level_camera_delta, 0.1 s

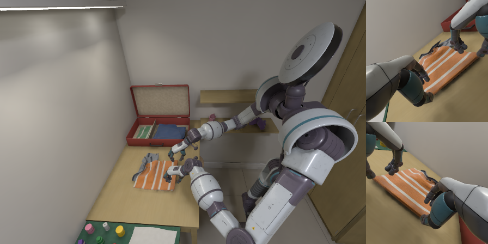R -102 983 939, -14 99 -1, -99 -14 -10, 37, tips 22 29 153, 30 86 154, 6 87 154. L -115 981 747, -12 99 4, 95 13 -27, 36, tips 22 -30 153, 29 -87 155, 6 -87 154. Base. Camera 1056, -3 56 83, 100 6 0

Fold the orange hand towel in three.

R500501501500500499501t500500500i500500500m500501500 L501502500500500500501t500500500i500499500m500500500 B500500500
